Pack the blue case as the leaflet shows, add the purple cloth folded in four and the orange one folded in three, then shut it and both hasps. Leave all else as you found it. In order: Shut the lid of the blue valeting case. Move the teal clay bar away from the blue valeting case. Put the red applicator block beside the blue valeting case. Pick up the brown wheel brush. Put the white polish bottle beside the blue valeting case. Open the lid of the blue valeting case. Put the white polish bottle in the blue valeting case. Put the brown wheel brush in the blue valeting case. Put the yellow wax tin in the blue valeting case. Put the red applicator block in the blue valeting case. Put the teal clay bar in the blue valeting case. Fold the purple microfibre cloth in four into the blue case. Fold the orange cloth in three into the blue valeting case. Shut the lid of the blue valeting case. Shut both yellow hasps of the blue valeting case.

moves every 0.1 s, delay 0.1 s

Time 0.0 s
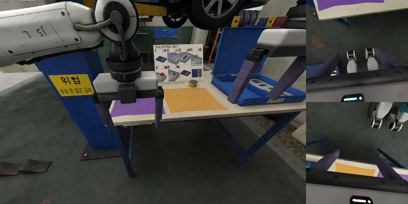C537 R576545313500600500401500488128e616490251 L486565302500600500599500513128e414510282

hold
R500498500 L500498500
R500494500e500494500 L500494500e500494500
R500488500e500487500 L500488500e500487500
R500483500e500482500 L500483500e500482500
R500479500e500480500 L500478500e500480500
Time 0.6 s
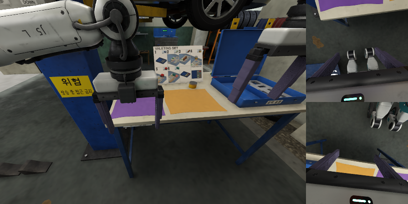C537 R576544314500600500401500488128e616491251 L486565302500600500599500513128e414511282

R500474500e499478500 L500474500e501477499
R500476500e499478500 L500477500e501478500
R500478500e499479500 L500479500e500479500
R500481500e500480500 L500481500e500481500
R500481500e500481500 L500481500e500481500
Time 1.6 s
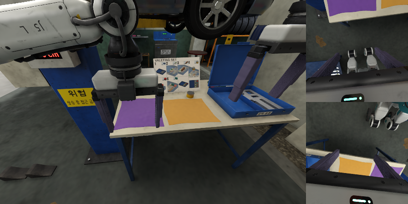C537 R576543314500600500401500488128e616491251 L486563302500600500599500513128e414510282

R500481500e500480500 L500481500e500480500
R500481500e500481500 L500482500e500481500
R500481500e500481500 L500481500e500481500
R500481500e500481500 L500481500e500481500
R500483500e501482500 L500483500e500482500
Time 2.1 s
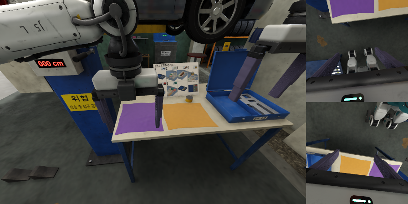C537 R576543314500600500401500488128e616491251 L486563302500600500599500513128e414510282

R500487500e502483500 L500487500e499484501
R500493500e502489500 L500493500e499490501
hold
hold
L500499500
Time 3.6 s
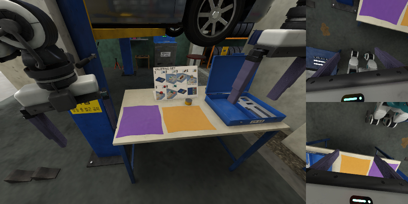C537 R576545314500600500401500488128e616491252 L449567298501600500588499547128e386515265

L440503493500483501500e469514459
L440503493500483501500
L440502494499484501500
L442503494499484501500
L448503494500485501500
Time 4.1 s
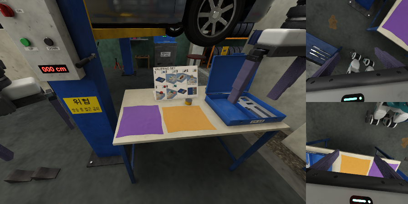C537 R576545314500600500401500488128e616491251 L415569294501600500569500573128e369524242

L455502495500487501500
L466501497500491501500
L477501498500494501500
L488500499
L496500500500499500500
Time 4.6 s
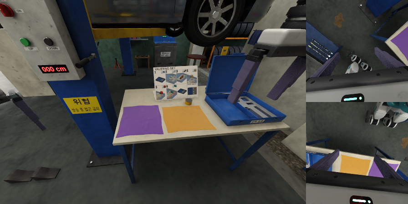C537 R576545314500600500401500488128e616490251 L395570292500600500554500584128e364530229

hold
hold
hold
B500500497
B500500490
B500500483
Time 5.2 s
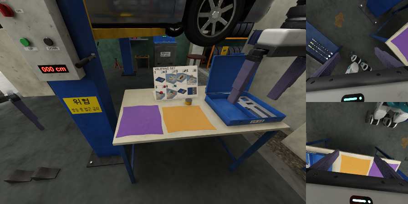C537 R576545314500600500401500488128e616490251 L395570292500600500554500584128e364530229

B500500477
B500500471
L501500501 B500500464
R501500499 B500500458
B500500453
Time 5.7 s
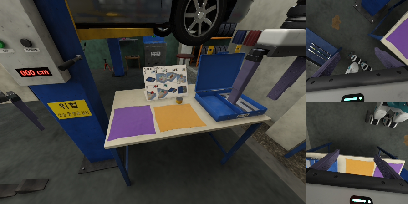C537 R576545314500600500401500488128e616490251 L395570292501600500554500584128e364530229

B500500448
B500500442
B500500437
B500500434
B500500430
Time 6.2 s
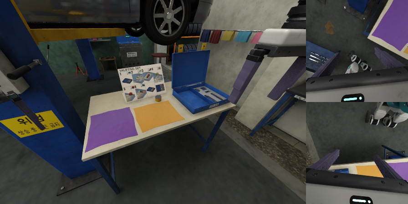C537 R576545313500600500401500488128e616491251 L395570292501600500554500584128e364530229

B500500427
L501499501 B500500424
R501500500 B500500421
B500500420
B500500419
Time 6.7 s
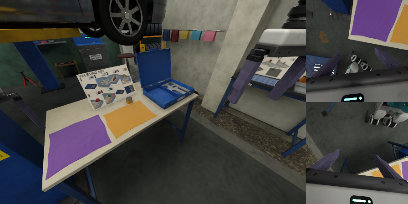C537 R576545313500600500401500488128e616491251 L396570293501600500554500584128e365529230

B500500418
B500500418
B500500419
B500500420
B500500422
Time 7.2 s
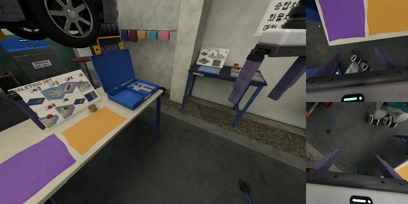C537 R576545313500600500401500488128e616491251 L396570292500600500554500584128e364529230

B500500424
B500500427
B500500430
B500500433
L499500499 B500500437
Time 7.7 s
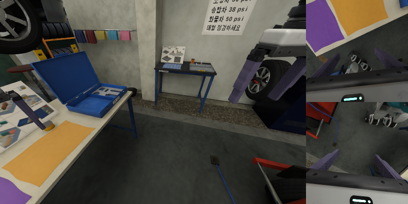C537 R576545313500600500401500488128e616491251 L396570292500600500554500584128e364529230

B500500442
R499500500 B500500448
B500500453
B500500458
B500500464
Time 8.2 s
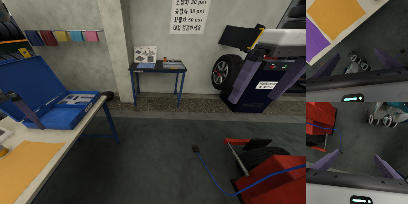C537 R576545313500600500401500488128e616491251 L395570292500600500554500584128e364530229

B500500471
B500500477
B500500483
R499500501 L499500499 B500500490
hold
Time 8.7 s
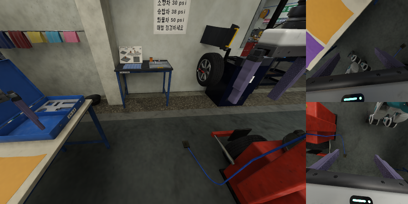C537 R576545313500600500401500488128e616491251 L395570292500600500554500584128e364530229

B504500504
B511500510
L500501501 B518500517
B525501523
R499500501 L499501500 B532501529
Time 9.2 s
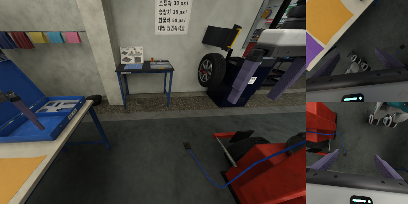C536 R576545314500600500401500488128e616491252 L395570292500600500554500584128e364530229

B538501534
B544501540
B549502545
B554503549
B558503553
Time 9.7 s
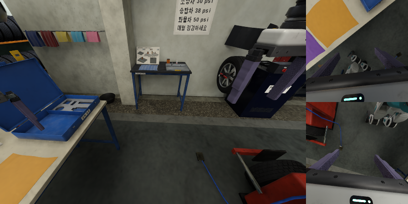C536 R575545314500600500401500488128e616490252 L395570292500600500554500584128e364530229

L499500500 B561503557
R499500501 B564503559
B567504561
B569504563
L499501500 B570504564
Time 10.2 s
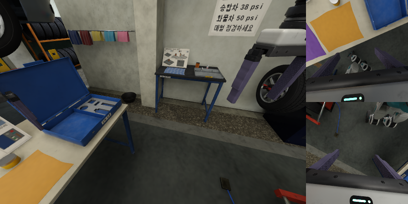C536 R575545314500600500401500488128e615490252 L395569292500600500554500584128e364530229

B570504564
B569505564
B568504563
B566504561
B563504558
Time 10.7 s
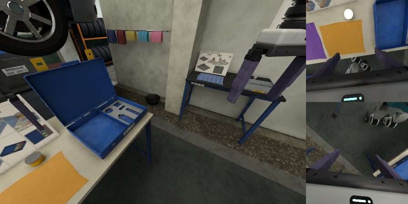C537 R575545314500600500401500488128e616490252 L395570292500600500554500584128e364530228

R500500499 B560503555
B556502552
B551502548
B546502543
L500500500 B541502537
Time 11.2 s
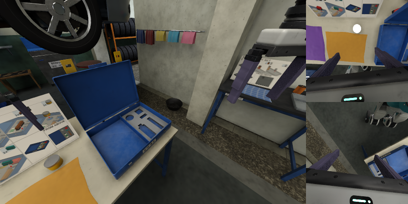C537 R575545314500600500401500488128e616490251 L395570292500600500554500584128e364530228

B536501532
B529500526
R501500499 B522500520
B515500514
R501499498 L501499499 B508500508
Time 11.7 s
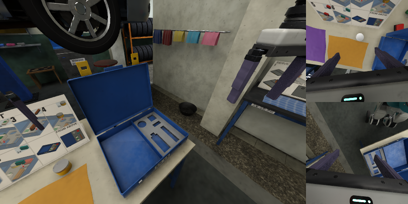C537 R575545314500600500401500488128e616490251 L395570292501600500554500584128e364530228

hold
hold
hold
hold
hold
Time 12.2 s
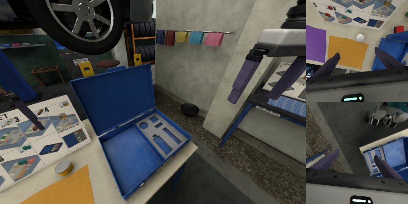C536 R576545314500600500401500488128e616490252 L395570292500600500554500584128e364530229

hold
R501499500500501500500
R503499500501502501500
R505498499501504502500
R507498498502505503500
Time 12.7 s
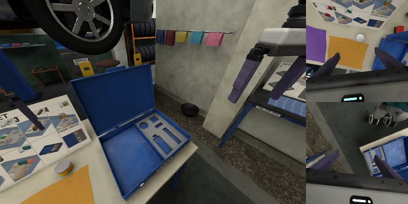C537 R576544314500600501401500489128e617491251 L395570292500600500554500584128e364530229

R509497499502506504500e509506489
R510497498502508505500e509507487
R510497498503509506500e511511486
R511498498503510507500e513514486
R511499498502511508500e514516486
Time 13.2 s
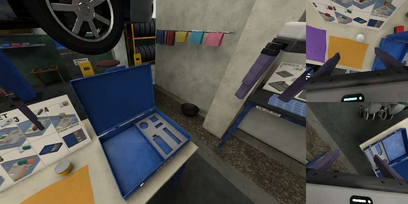C537 R581543313491599506400491502128e622495245 L395570292501600500554500584128e364530229

R510500497502511510500e514519486
R509500498502511511500e514522486
R507501499502511511500e514524488
R504502500502511512500e513527491
R500502501501510513500e512529493
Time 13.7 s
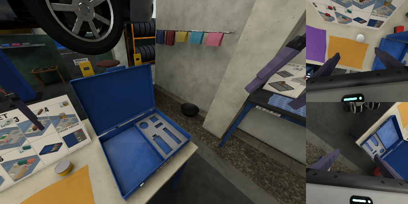C537 R586543311473595514407471523128e630507237 L395570292501600500554500584128e364530229

R496502502500509514500
R492503503500507515500e510533500
R487503504500506515500e507531505
R482500505499504514500e505532511
R477499506498503514500e503530517
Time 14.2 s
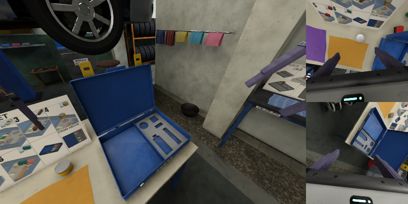C537 R583544313451584521424446536128e636525237 L395570292500600500554500584128e364530229

R473498508497501513500e500528522
R469498509497499512500e496528529
R465500511496497510500e493525534 Le501500500
R460502513496495508500e488519541
R455502514495493505500e483515546
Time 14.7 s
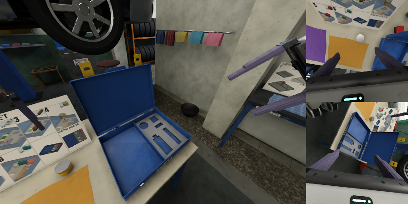C537 R567544318432571517439432541128e635541251 L395570292500600500554500584128e364530229

R452503513496492502500e480507545
R452502513497493499500e478499542
R455500515498496496500e475492541
R459499517500498494500e475486536
R462499518502500493500e476481529 Le500500500
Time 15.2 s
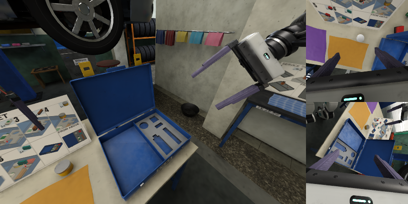C537 R542545326430571503435435538128e622543276 L395570292500600500554500584128e364529229

R465498518504502492500e476476525
R469497517505503490500e475473522
R472497516505503490500e476472518
R476496516506503490500e477472514
R480496515507504490500e479472510
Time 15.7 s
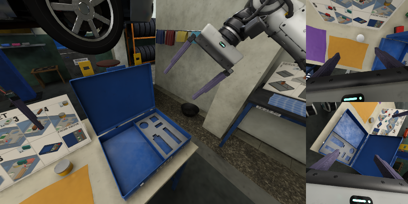C537 R523543335444583508424445536128e608529290 L395569292500600500554500584128e364529229

R483495514507504490500e480473507
R486494513508504491500e482474504
R489494512508504492500e483477502
R492493511507504492500e485479500
R494493510506504493500e487481499
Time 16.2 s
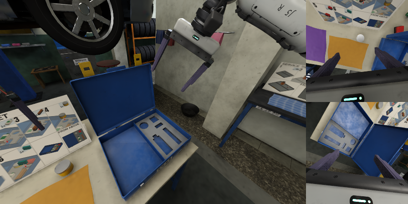C537 R513541343462589523418456535128e597515294 L395570292500600500554500584128e364530229

R496494508506503495500e490485499
R497495506505502496500e492489499
R498496505503502497500e493491499
R499498503502501498500e496494499
hold
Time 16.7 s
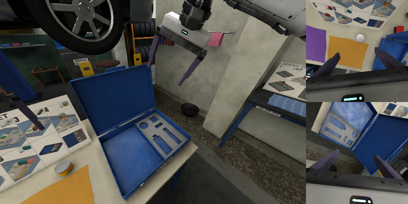C537 R511538347473590533415461536128e591507294 L395570292500600500554500584128e364530229

R500500500
hold
hold
R486502507501504503460
R470504515502507507460
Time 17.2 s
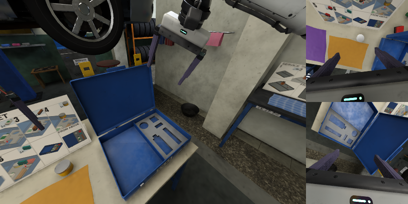C537 R510538348473590535416460536128e591506293 L395570292500600500554500584128e364530229

R459506522503509509460
R453506525504510511500
R449506526505511512470
R449505526505511513500
R449506526504510513500
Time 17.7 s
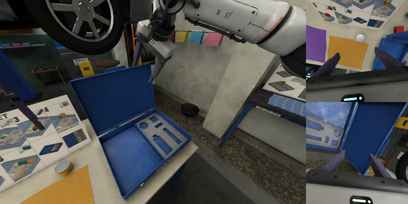C537 R486541361464581546433443548088e577508299 L395570292500600500554500584128e364530229

R451506525503509513500
R457505522503508512500
R464503519503507510500
R473502514503505508500
R481501510502503506500
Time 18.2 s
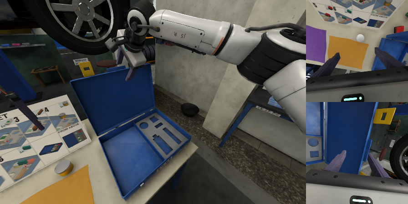C537 R462544373457571556454429554080e559513303 L395570292500600500554500584128e364529229

R490501506501502503500
R497500502
hold
hold
hold
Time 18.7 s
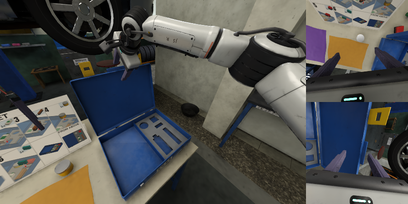C537 R459544375455568558458427554080e554514304 L395570292500600500554500584128e364530229

hold
R495507506
R490515512
R488519515
R489518515
R490515513
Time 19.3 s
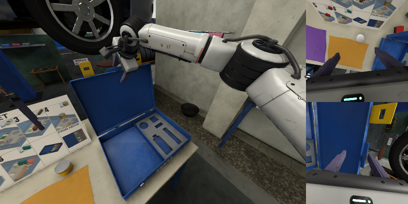C537 R455550379455568558458427554080e550517304 L395570292500600500554500584128e364530229

R493511508500500500485
R504501495499500500500
R516491480498500499500
R525485469497500498500
R530487462496500496500e536480496
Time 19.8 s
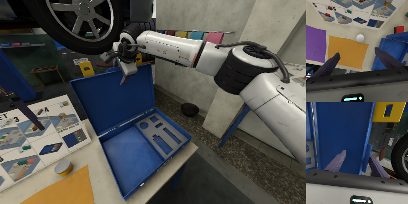C537 R455552379456569557458428555075e550518304 L395570292501600500554500584128e364530229

R532492460495500496500e537481494
R534495458495500496500
R534502457495500496500
R534509457495500497500
R533516458495500497500
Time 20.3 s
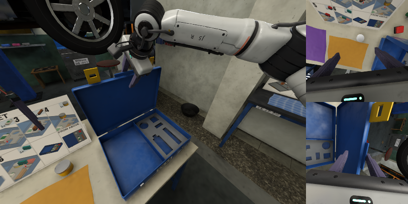C537 R473548357460576552454435560065e571510301 L395570292501600500554500584128e364530229

R532522460495500496507
R530527462495500496500
R528531464495500497521
R526536467495500496500
R524540470495500496500e519509495
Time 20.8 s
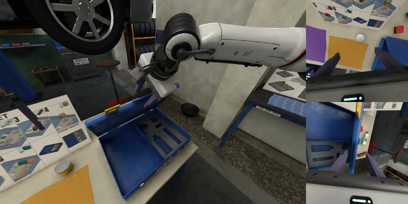C537 R490561335465581546450442565065e588513297 L395570292501600500554500584128e364530229

R521544473495500496500
R518546477495500496513
R515549480495500497500
R513549483495500497511
R511549486496500497500
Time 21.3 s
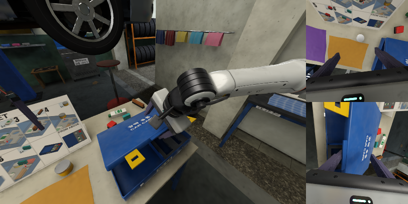C537 R501586321470587539447451569099e596521297 L395570292501600500554500584128e364530229

R509548489496500497500e500520504
R506541492496500497500e496516505
R504532495
R503527496498500498500
R503524497
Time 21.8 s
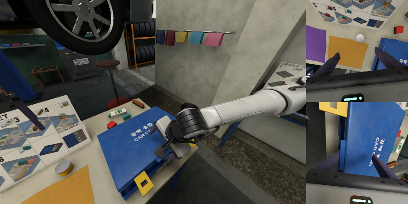C537 R506610315474591533445458572111e596533299 L395570292500600500554500584128e364530229

R502523497498500499500
R502521497497500498500
R505511494496500497500
R507498491496500497500
R509484488495500496500
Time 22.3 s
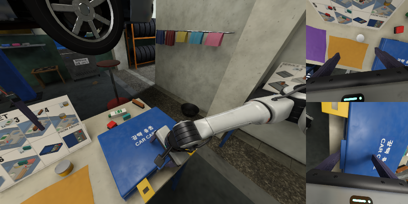C537 R507622312478593529443464574110e594538300 L395570292500600500554500584128e364530229

R510474488494500495500e503477497
R508473489494500496500
R506477492496500497500
R504487496498500498500
R501497499499500499500
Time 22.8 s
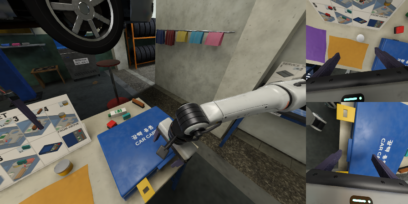C537 R512608307484597520441474577110e596528298 L395569292500600500554500584128e364529229

hold
hold
R516500509499504501460
R532499519497508502460
R544498526496511504460
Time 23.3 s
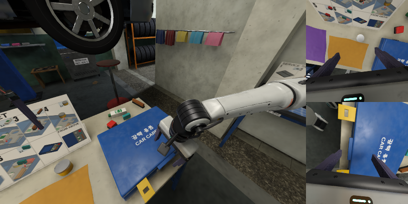C537 R515607308485597519443476578110e599528297 L395569292501600500554500584128e365529229

R550498530496513504500e543505466
R553498532495514504460e538504465
R553498532495514503471
R553498531495514503500
R553498532496514503500
